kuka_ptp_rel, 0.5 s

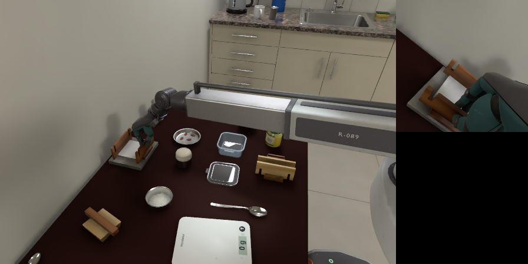R joints 5 83 303 10 -49 -15, 922 -41 70, -5 3 -100, 99 10 -5, 4, tips 14 38 122, 23 57 122, 6 57 122, -8 29 64, -17 31 57. Torso joints 625. Base. Camera 366 697 768, 33 -74 -58, -92 -40 0

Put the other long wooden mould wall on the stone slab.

PTP_REL {A1 -0.03, A2 -0.34, A3 0.5, A4 0.03, A5 0.34, A6 -0.04}
GRIP(0.0)
SET_thumb({thumb_x -0.6, thumb_y -5.2, thumb_z 1.1})
SET_index({index_x 0.4, index_y 1.0, index_z -0.6})
SET_middle({middle_x 0.4, middle_y 2.9, middle_z 1.2})
